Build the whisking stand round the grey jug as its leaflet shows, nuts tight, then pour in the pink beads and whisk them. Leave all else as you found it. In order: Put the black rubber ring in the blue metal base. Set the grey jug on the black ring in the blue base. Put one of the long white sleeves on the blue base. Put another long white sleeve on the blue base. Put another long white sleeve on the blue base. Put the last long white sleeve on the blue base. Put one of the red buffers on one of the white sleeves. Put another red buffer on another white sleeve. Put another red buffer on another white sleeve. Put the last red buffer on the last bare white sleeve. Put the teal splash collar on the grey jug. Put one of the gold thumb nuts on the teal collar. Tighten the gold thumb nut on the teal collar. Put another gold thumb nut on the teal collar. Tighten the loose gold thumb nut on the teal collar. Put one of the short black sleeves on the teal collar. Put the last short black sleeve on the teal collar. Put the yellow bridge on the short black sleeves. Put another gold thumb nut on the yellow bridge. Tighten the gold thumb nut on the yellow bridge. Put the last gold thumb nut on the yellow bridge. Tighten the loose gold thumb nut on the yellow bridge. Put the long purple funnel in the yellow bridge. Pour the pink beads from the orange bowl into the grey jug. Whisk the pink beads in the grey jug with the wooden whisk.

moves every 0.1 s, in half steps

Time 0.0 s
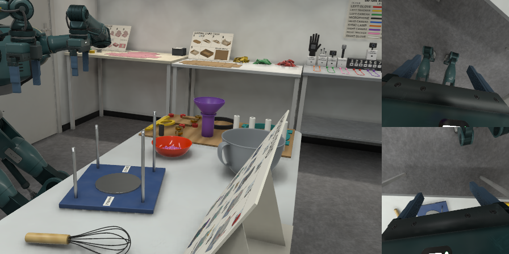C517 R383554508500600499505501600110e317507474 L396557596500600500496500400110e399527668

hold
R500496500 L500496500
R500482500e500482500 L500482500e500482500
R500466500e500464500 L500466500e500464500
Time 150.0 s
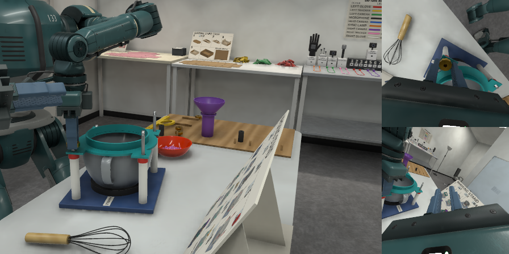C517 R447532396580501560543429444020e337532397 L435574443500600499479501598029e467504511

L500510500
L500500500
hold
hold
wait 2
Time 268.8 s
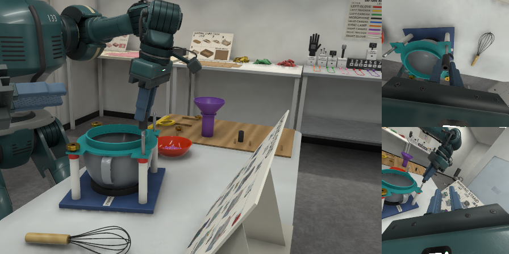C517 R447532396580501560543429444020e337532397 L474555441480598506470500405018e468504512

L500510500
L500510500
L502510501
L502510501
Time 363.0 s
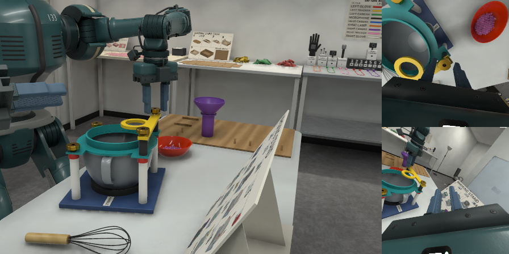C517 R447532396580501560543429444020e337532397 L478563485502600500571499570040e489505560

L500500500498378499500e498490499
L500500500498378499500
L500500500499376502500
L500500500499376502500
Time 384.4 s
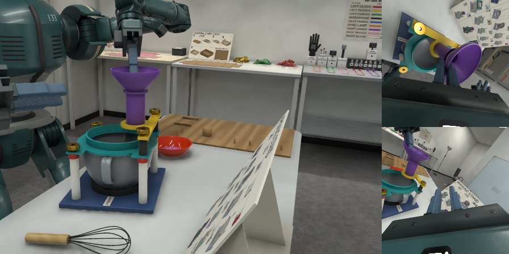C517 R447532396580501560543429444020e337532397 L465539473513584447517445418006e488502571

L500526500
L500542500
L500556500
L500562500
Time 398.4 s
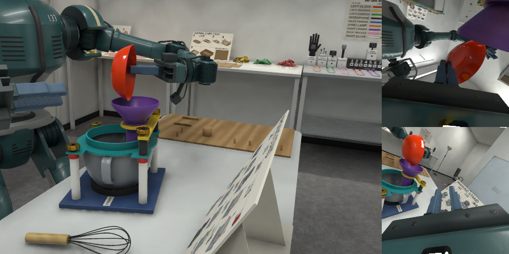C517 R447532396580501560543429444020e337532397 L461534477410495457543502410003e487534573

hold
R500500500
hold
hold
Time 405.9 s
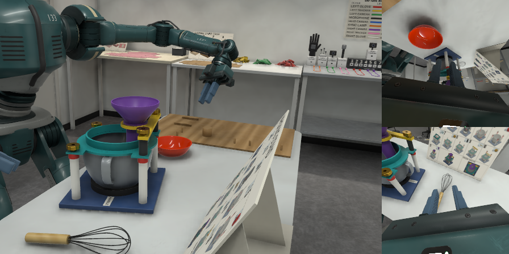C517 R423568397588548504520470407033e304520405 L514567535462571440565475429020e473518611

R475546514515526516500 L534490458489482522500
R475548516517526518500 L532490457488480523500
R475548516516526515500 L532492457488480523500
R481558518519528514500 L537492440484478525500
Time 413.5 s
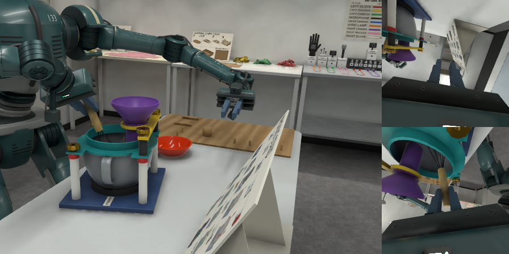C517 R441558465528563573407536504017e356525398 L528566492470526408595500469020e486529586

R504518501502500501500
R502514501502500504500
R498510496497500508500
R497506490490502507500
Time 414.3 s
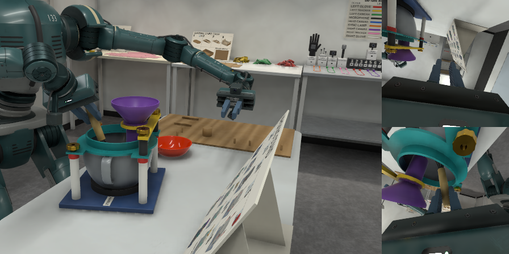C517 R443563462531568566408539502017e358524398 L528566492470526408595500469020e486529586

R514506521522496487500
R505500526531494495500
R492494524528494509500
R482492517521496516500
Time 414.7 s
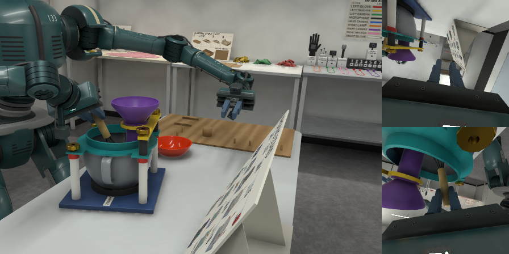C517 R444562467528554579408539506017e358532399 L528566492470526408595500469020e486529586

R478490503504500521500
R477490490490500520500
R486492479476502512500
R498498473468504503500
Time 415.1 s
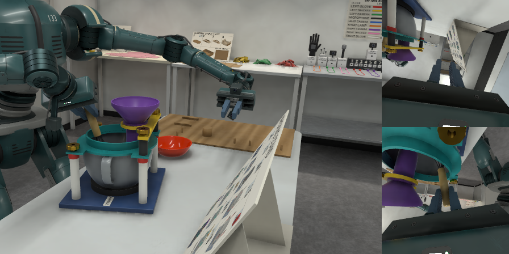C517 R440561465523564573404529505017e358527398 L528566492470526408595500469020e486529586

R508506476470504493500
R518510483479502484500
R521512496497500480500
R521508508512498481500
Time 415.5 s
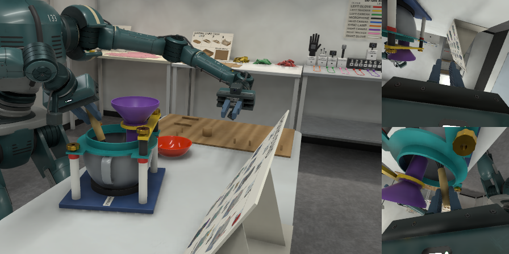C517 R443563462531568567408539502017e358524398 L528566492470526408595500469020e486529586

R514504521524496488500
R504500528531494495500
R491496526528494506500
R482492517519496514500
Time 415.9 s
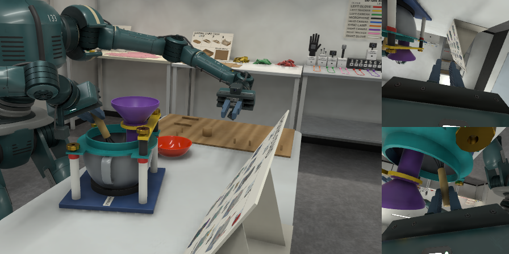C517 R444562467529554579408539506017e358532399 L528566492470526408595500469020e486529586

R479490502503498520500
R480490490490500520500
R486492479475504514500
R495498474469506505500
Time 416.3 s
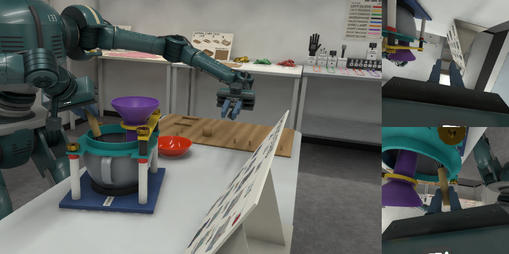C517 R440561465523564573404529505017e358527398 L528566492470526408595500469020e486529586

R508506476470504493500
R518510483479502484500
R522512497497498480500
R521508508512496481500
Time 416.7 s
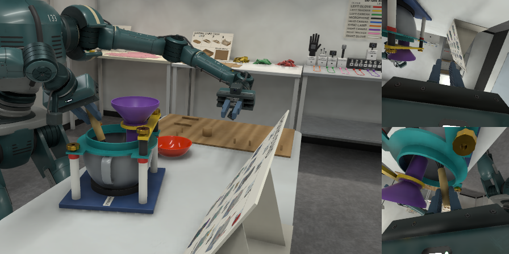C517 R444563462530568567408539502017e358524398 L528566492470526408595500469020e486529586

R514504521524496488500
R504500528531494495500
R491496526528494506500
R482492517519496514500
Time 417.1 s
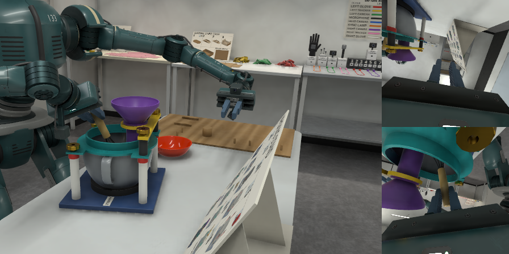C517 R444562467528554579408539506017e358532399 L528566492470526408595500469020e486529586

R479488502504500521500
R480488490490500520500
R486494479476502512500
R496500475468504503500
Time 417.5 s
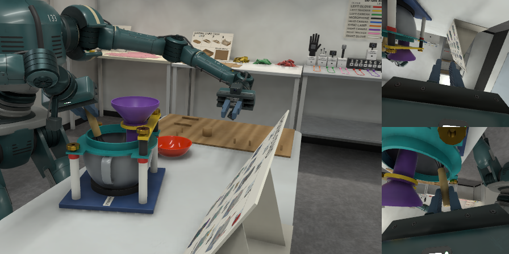C517 R440561465523564573404529504017e358527398 L528566492470526408595500469020e486529586

R508506476470504493500
R518510483481502486500
R522512494497500480500
R521508508510498480500
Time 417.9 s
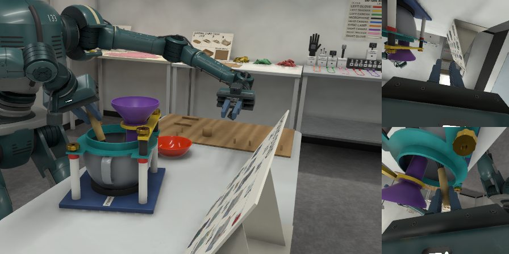C517 R444563462531568566408539502017e358524398 L528566492470526408595500469020e486529586

R514504521522496487500
R504500528531494495500
R491496526528494506500
R482492517521496516500
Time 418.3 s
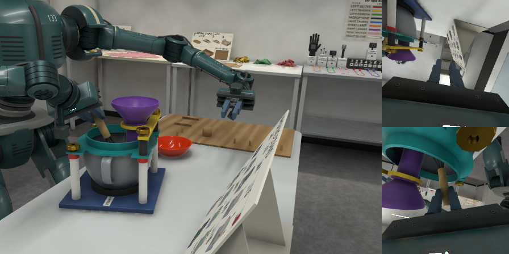C517 R444562467529554579408539506017e358532399 L528566492470526408595500469020e486529586

R478488503504498521500
R477488490490500520500
R486494479476504512500
R498500473469506505500e504452495
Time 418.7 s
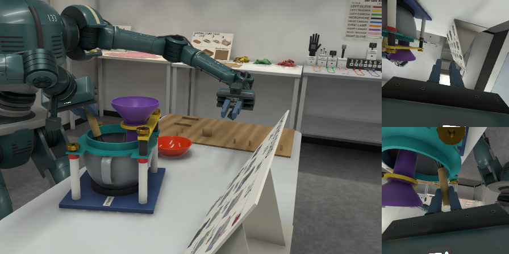C517 R440561465523564573404529505017e358527398 L528566492470526408595500469020e486529586

R508506476470504493500e502460497
R518510483479502484500
R521510496496500479500
R521510508512496481500
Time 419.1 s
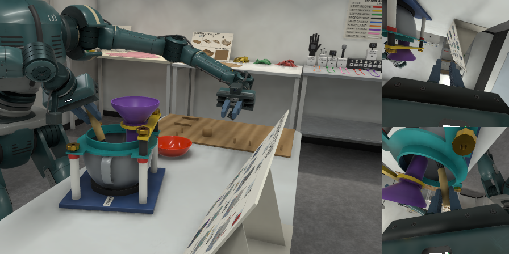C517 R443563462531568566408540502017e358523398 L528566492470526408595500469020e486529585

R514506521524494488500
R504500528531494495500
R491494526528494506500
R482490517519496514500
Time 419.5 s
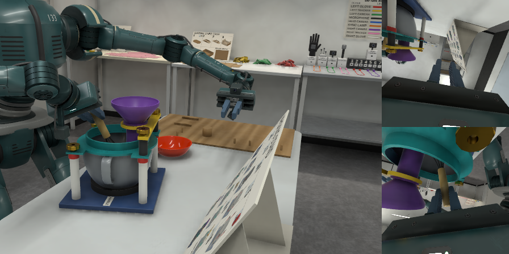C517 R444562467528554579408539506017e358531399 L528566492470526408595500469020e486529585

R480488503504498521500
R480490490490502520500
R486494479476504512500
R495500474468504503500
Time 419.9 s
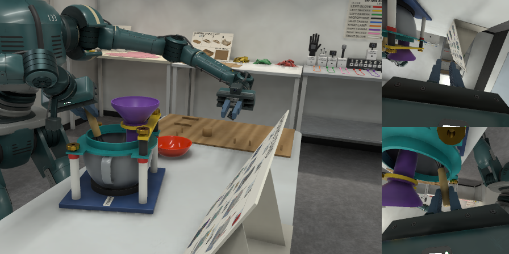C517 R440561465523564573405529505017e358526398 L528566492470526408595500469020e486529585

R508504476470504493500
R516510482480502487500
R513508490488500489500
hold
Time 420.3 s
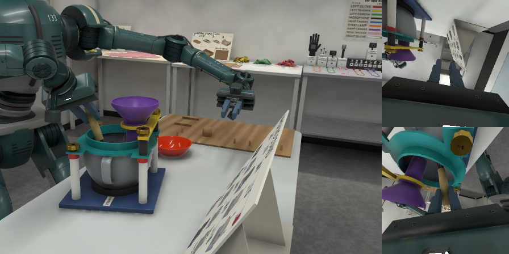C517 R442562462529571564407536501017e358522398 L528566492470526408595500469020e486529585

hold
hold
hold
R509504504508500493500
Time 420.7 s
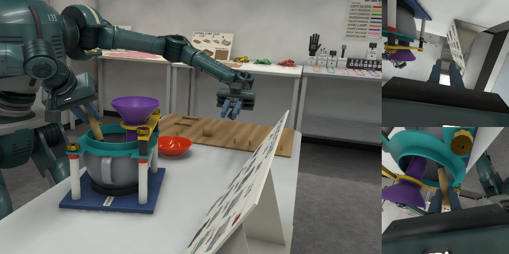C517 R442562462529571564407536501017e358522398 L528566492470526408595500469020e486529585

R518506513516498485500
R514504521525496486500
R504500528529494494500
R491496526528494506500
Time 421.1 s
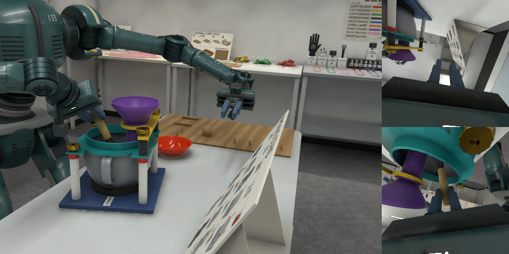C517 R444563466531556577409542506017e358530398 L528566492470526408595500469020e486529585

R482492517521494516500
R479488502504498521500
R480490490490500520500
R486492479475504514500
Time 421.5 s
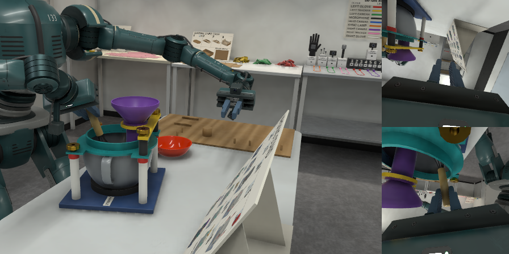C517 R440561466523559577405530505017e358529398 L528566492470526408595500469020e486529585

R496500475468504503500
R508506476470504493500
R518510483481502486500
R522510494497500480500
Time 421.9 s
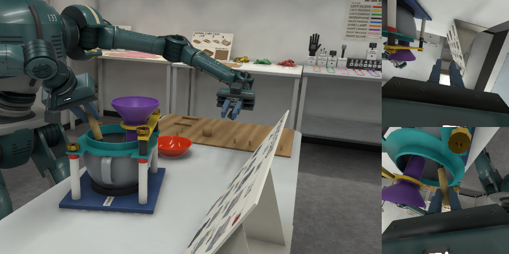C517 R442562462528570565407536502017e358523398 L528566492470526408595500469020e486529585

R521510508510498480500
R514504521522496487500
R504500528531494495500
R491496526528494506500
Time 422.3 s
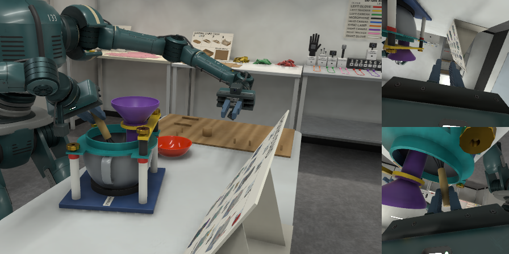C517 R445563466531556577409542506017e358530398 L528566492470526408595500469020e486529585

R482492517519496514500
R478488503506498519500
R480490490490500520500
R486494479475502514500
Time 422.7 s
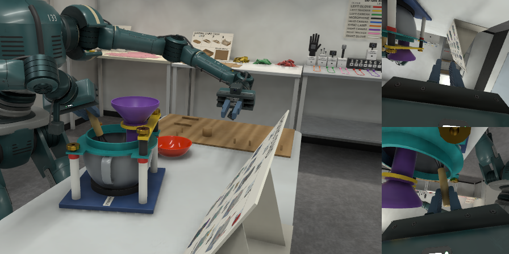C517 R440561466523560577405530505017e358529398 L528566492470526408595500469020e486529585

R496498475469504505500
R508506476472504494500
R516510482479504484500
R521512496496500479500
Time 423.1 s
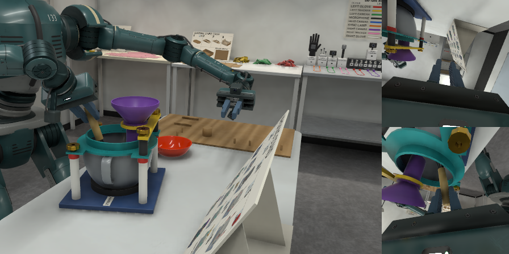C517 R442562462529570565407536502017e358523398 L528566492470526408595500469020e486529586

R521510508510498480500
R514504521524496488500
R504498528531494495500
R494494525528494506500
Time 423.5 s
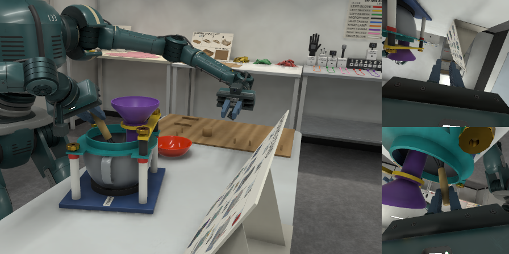C517 R444563466531556577410542506017e358530398 L528566492470526408595500469020e486529585

R484492518521494516500
R478490503504498521500
R477490490490500520500
R486492479475504514500
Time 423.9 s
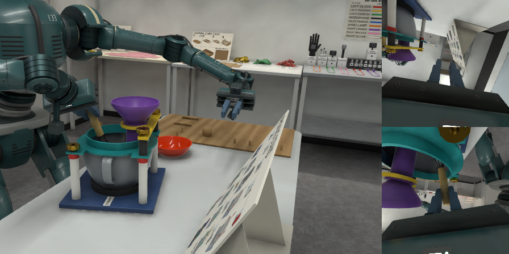C517 R440561466523559577405530505017e358529398 L528566492470526408595500469020e486529585

R498498473469504505500
R508506476470504493500
R518512483479502484500e501480498
R521512496496500479500
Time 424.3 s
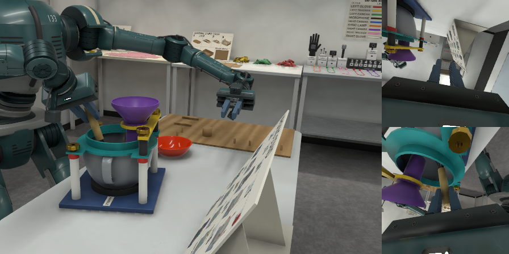C517 R442562462529570565407536502017e358522398 L528566492470526408595500469020e486529586

R521510508512498481500
R514504521524496488500
R504500528531494495500
R492494524528494506500
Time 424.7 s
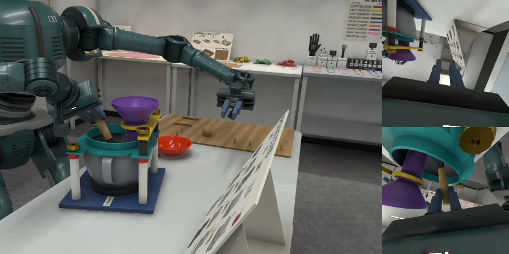C517 R445563466531556577409542506017e358530398 L528566492470526408595500469020e486529586

R482490517519494514500
R478490503504498521500
R479490492490502520500
R486494479475504514500
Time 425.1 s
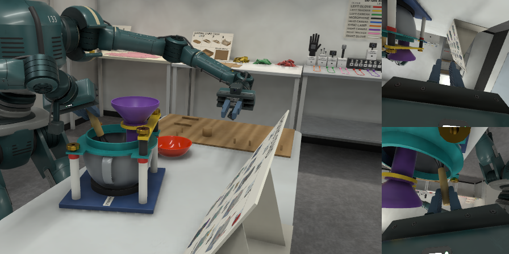C517 R440561467523559577405530506017e358528398 L528566492470526408595500469020e486529586

R496498472469504505500
R508506476472504494500
R518510483479502484500
R522512497496500479500
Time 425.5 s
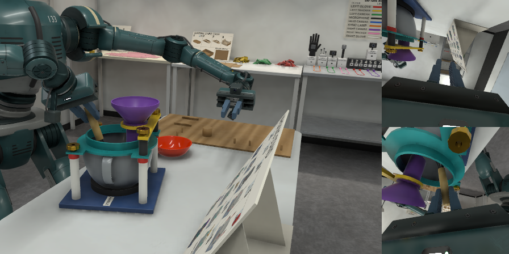C517 R442562462529570565407536502017e358522398 L528566492470526408595500469020e486529586

R521510508510498480500
R514504521524496488500
R504498528531494495500
R492494524528494506500
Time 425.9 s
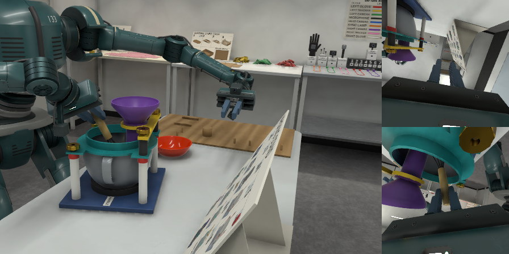C517 R445563466531556577409542506017e358530398 L528566492470526408595500469020e486529586

R484492518522494514500
R487494510512496511500
R495498504
hold
